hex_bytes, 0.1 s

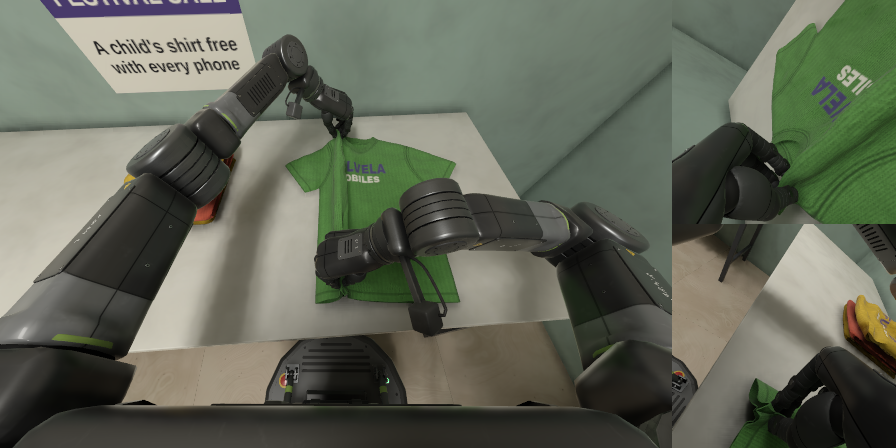R 5 406 124, -1 100 -1, -100 -1 4, 1, tips 14 34 125, 21 50 125, 6 51 126, -12 48 122, -28 49 110. L 4 408 545, 1 97 22, -100 1 0, 0, tips 14 -40 125, 20 -56 125, 1 -51 127, -13 -47 122, -28 -49 109. Base. Head 0 50. Camera 459, 0 85 52, 100 0 0

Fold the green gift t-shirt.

80180978C7F6826802FFF8008008008008008008008008008008008008008008007E280D78C81B7E8800FFF800800800800800800800800800800800800800800800800800800800800
